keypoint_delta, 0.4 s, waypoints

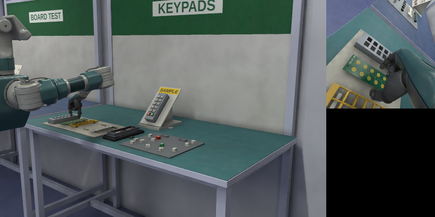R -497 425 1930, -2 100 1, -77 -2 64, 36, tips 15 12 124, 15 82 126, 6 44 74, -10 40 66, -22 39 60. Base. Camera 1300, 0 20 98, 100 0 0

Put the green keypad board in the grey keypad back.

R490513509497500505504500499t500500500m500500499r500500499l500500499 B500500500
